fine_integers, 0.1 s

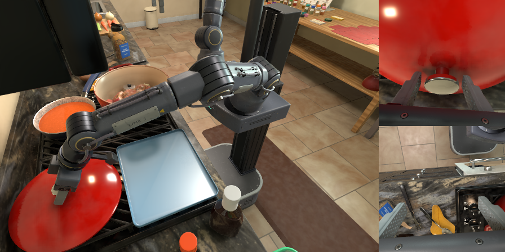R 266 -346 302, 0 0 -100, 0 100 0, 110. L 769 319 57, 52 -9 -85, 18 98 0, 62. Base. Camera 575 742 575, -29 -67 -68, -92 40 0
26618,-34555,30169,-13,-31394,25,11000,76925,31936,5653,2326,25773,-655,6196,0,0,0

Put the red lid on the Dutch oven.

26621,-34558,30171,-13,-31398,51,11000,76980,31905,5719,2329,25757,-640,2196,10,10,1
